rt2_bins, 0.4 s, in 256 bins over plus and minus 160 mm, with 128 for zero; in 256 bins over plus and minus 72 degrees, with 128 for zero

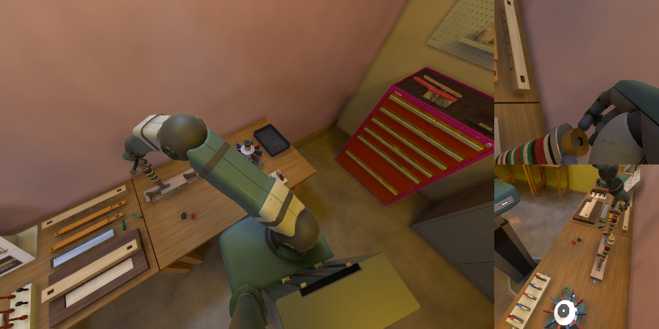R 580 470 292, 11 -8 -99, 62 79 1, 21, tips 16 22 106, 17 72 108, 7 43 71. Base. Camera 6 150 978, 50 -18 -84, -33 -94 0

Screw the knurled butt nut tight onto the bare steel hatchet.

0 132 129 131 97 87 184 221 129 132 128 129 122 128 128 128 129 128 128 128
